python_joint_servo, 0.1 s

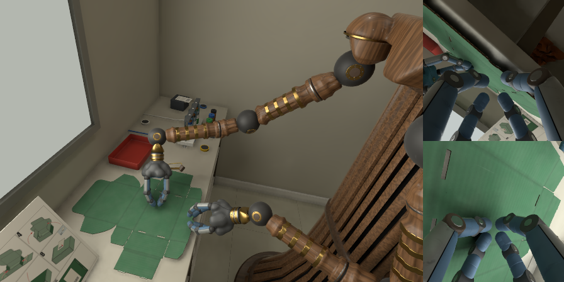R joints 16 42 -50 52 69 -82 -47, 736 -11 27, -17 58 -80, 50 75 44, 15, tips 0 -17 178, 18 0 179, 0 18 179, -19 1 179. L joints -36 -23 5 116 -24 -42 31, 559 59 49, 82 -17 -55, -54 11 -84, 34, tips 0 30 181, 23 0 179, 0 -24 179, -23 0 179. Torso joints 529. Base. Camera 501 673 846, 4 -83 -56, -98 -13 12
right.servo_j([0.281, 0.739, -0.867, 0.904, 1.197, -1.431, -0.818])
right.gripper.move(0.015)
right.move_thumb(0.000, -0.017, 0.178)
right.move_index(0.018, 0.000, 0.179)
right.move_middle(0.000, 0.018, 0.179)
right.move_ring(-0.019, 0.001, 0.179)
left.servo_j([-0.630, -0.393, 0.087, 2.028, -0.415, -0.725, 0.540])
left.gripper.move(0.034)
left.move_thumb(0.000, 0.030, 0.181)
left.move_index(0.023, 0.000, 0.179)
left.move_middle(0.000, -0.024, 0.179)
left.move_ring(-0.023, 0.000, 0.179)
torso.move(0.529)
base.move(0.000, 0.000, 0.000)

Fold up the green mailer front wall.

right.servo_j([0.265, 0.736, -0.868, 0.866, 1.200, -1.421, -0.833])
right.gripper.move(0.041)
right.move_thumb(0.000, -0.043, 0.187)
right.move_index(0.018, 0.001, 0.179)
right.move_middle(0.000, 0.017, 0.179)
right.move_ring(-0.044, -0.004, 0.188)
left.servo_j([-0.615, -0.390, 0.075, 2.017, -0.460, -0.671, 0.573])
left.gripper.move(0.022)
left.move_thumb(0.000, 0.018, 0.176)
left.move_index(0.024, 0.000, 0.178)
left.move_middle(0.000, -0.024, 0.178)
left.move_ring(-0.023, 0.000, 0.178)
torso.move(0.528)
